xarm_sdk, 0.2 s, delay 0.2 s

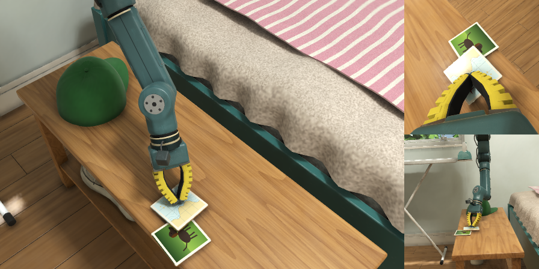R 153 -94 20, 51 -24 -83, -43 -90 0, 0. Camera 579 -417 871, -47 44 -76, 68 73 0
arm.set_servo_cartesian([152.8, -94.1, 19.9, -179.8, -34.1, -25.3])
arm.set_gripper_position(0)

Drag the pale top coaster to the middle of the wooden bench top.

arm.set_servo_cartesian([111.2, -66.8, 12.9, -180.2, -33.3, -20.5])
